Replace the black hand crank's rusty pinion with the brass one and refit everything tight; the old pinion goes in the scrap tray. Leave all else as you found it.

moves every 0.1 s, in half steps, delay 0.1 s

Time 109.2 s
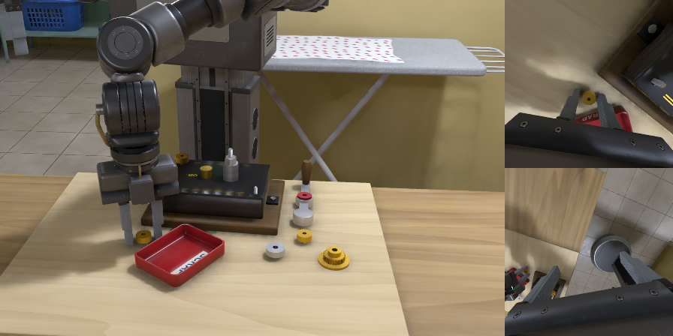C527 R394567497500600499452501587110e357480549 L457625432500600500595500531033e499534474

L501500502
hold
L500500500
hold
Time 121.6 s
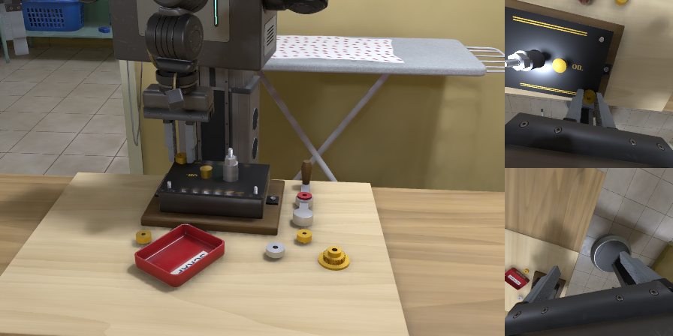C527 R394567497500600499452501587110e357479549 L468611473501600500400501508021e518504481

L500500500500386500500
L500500500500386500500
L500500500500386500500e508512492
L500500500500384500500
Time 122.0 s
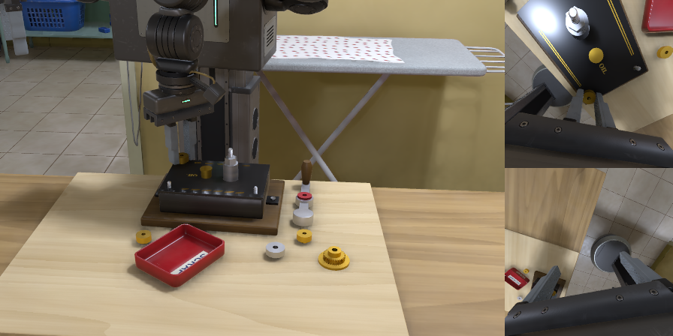C527 R394567497500600499452501587110e357480549 L468611473500600501427500432021e520507479

L500500500500386500500
L500500500500386500500
L500500500500386500500
L500500502500386500500e501512496
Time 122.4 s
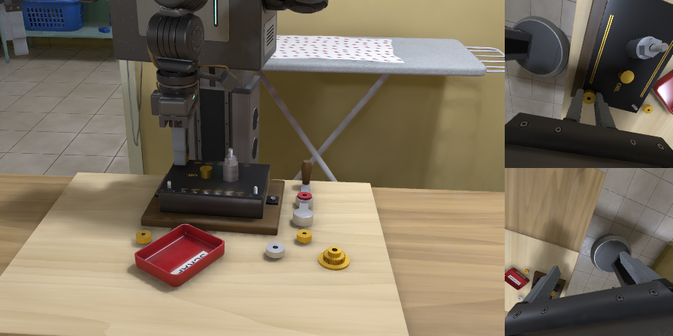C527 R394567497500600499452501587110e357479549 L468611473499600500504500400021e522511477

L500500502500388498500
L500500502500388498500
L500500502500386500500
L500500502500386500500e503512495
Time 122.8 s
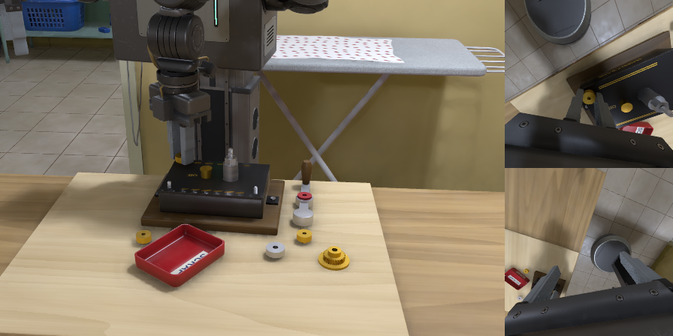C527 R394567497500600499452501587110e357480549 L468611473499600500577500437021e524514476

L500500502500384500500
L500500502500386500500
L500500502500386500500
L500500502500386500500e501512496
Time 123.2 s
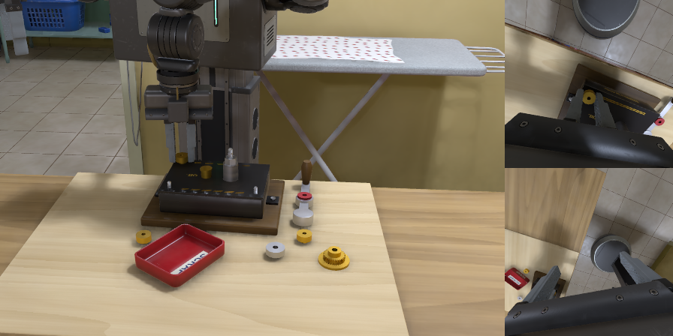C527 R394567497500600499452501587110e357479549 L468611473500600499599500516021e525517474

L500500502500386500500
L498500501502386500500e501510496
L498500501502386500500e495494503
L498500501500386500500
